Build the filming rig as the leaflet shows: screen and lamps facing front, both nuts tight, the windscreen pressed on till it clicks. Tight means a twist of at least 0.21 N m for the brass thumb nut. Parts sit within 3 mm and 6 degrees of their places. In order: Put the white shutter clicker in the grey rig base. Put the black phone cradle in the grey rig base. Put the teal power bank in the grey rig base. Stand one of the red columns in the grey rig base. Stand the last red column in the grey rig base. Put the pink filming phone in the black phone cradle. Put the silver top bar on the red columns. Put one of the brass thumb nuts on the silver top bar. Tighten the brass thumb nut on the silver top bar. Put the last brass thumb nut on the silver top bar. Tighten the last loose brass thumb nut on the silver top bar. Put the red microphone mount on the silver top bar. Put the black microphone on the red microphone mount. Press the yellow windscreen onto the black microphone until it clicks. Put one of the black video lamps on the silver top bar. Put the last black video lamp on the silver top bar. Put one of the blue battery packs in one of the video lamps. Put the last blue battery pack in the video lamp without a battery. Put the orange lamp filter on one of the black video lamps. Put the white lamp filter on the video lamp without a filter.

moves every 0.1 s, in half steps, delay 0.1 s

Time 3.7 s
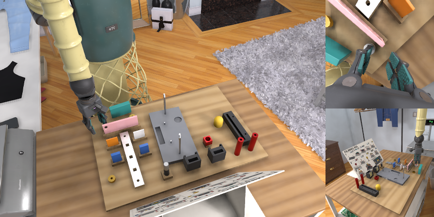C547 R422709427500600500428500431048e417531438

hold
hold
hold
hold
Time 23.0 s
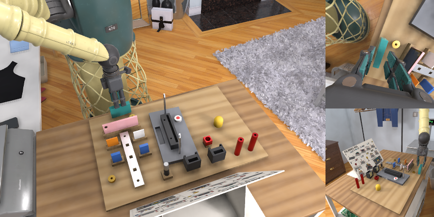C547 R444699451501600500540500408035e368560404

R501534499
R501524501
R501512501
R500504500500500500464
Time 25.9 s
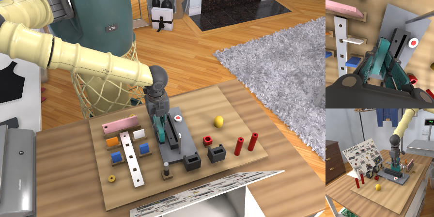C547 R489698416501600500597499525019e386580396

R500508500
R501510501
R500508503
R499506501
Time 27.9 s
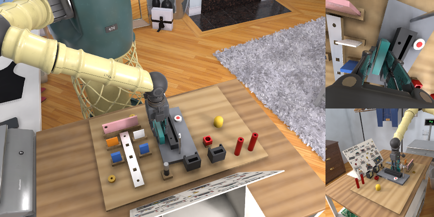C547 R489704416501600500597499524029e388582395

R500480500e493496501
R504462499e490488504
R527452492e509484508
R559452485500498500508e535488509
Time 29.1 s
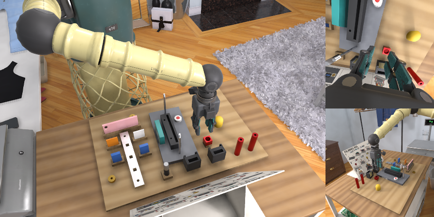C547 R537689403500600501597500525037e427590405

R618500467e604550544
R608504471e599552548
R578510479e573542540
R545512487e543528524
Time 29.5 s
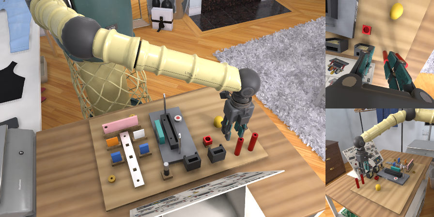C547 R558689396500600502597500525037e444599412

R517508493
hold
hold
hold
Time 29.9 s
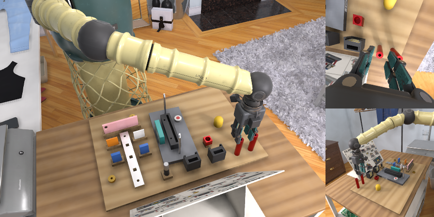C547 R564690395500600501597499525037e449602416

R500520500
R499542499497502500500
R499560499
R500562500
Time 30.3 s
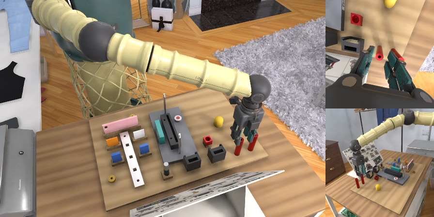C547 R564696395500600500597500524037e450606416

R500552500e504534499
R500540500e501528499
R500520500
R500506500500500500462
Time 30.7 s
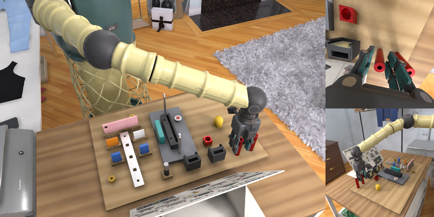C547 R564707394501600500597500524038e451611416

hold
hold
hold
hold
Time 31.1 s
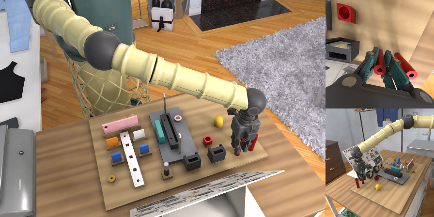C547 R564707394500600500597500524017e451611416

hold
R500496500
R500486500
R500470500
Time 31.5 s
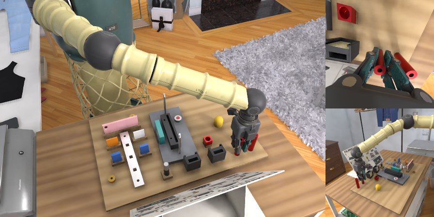C547 R564707394500600500597500524016e451611416

R499454501
R496442501
R473432500e464456481
R446426500
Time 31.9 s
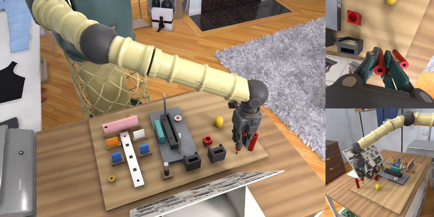C547 R562695394501600499597500524016e447603414

R418424498
R402428499
R394436498e395438460
R391444498
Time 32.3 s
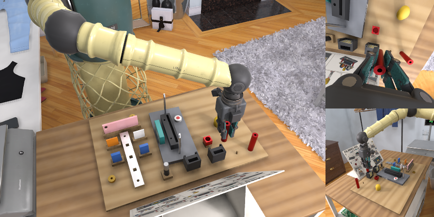C547 R546681394501600499597499524016e433590408

R387448496
R385450498
R390458499e394464480
R400470498
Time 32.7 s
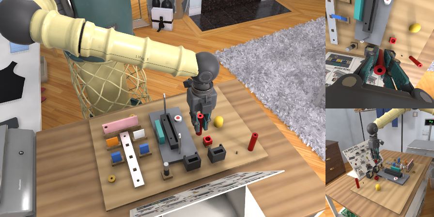C547 R519669394501600499597499524016e403576401

R428490497
R457504500
R483510502
R496504501501500501500
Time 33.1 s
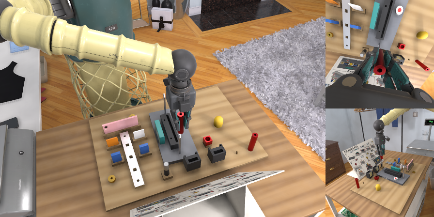C547 R508669393501600499597499524016e393574399

hold
hold
hold
R501504501
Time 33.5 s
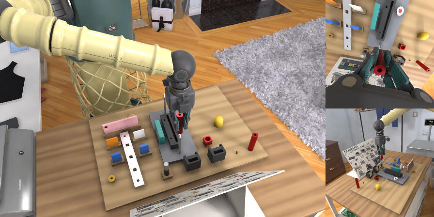C547 R508669393500600500597500524016e393574399

R500508500
R500510500
R500510500
R501508501
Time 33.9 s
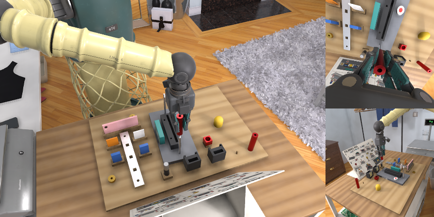C547 R508671393500600500597500524016e393575399

R501508501
R500508500
R500508500
R500508500
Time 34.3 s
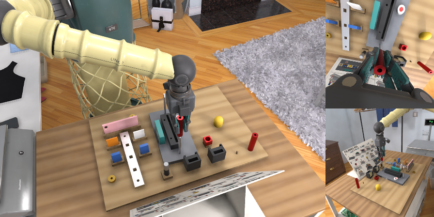C547 R508673393500600500597500524016e394576399

R499508501
R499508501e498512494
R500508500e499510496
R500510500
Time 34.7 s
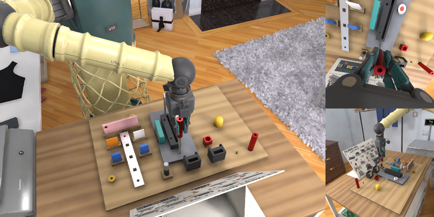C547 R508675393500600500597500524016e394578398

R501508501
R501508501
R501508501
hold
